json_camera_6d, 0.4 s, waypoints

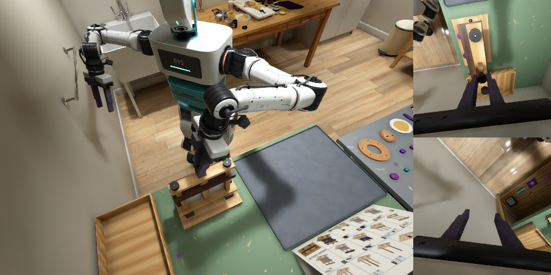R -497 -150 951, -9 80 59, 88 34 -33, 66. L -23 96 607, -20 67 71, 40 72 -57, 23. Base. Camera 906, -8 -58 -81
{"right": {"position": [-0.497, -0.150, 0.951], "rotation": [0.467, -0.491, 0.735, 0.880, 0.340, -0.332], "gripper": 0.066}, "left": {"position": [-0.023, 0.096, 0.607], "rotation": [0.894, -0.171, 0.415, 0.401, 0.719, -0.568], "gripper": 0.023}, "base": [0.000, 0.000, 0.000]}

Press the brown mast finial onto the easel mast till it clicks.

{"right": {"position": [-0.497, -0.150, 0.951], "rotation": [0.464, -0.492, 0.736, 0.881, 0.338, -0.330], "gripper": 0.066}, "left": {"position": [-0.016, 0.097, 0.612], "rotation": [0.897, -0.168, 0.410, 0.393, 0.726, -0.564], "gripper": 0.015}, "base": [0.000, 0.000, 0.000]}
